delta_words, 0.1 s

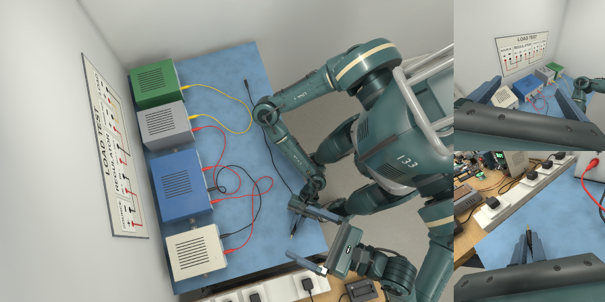R 188 1262 61, -31 58 -75, -93 -1 38, 11. L 135 795 30, -85 30 43, 50 18 85, 110. Base. Camera 1291, -5 96 28, 100 5 0

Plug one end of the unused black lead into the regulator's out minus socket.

R left 20 up 28 away 24 cw 7 close 11 L right 0 B500500500
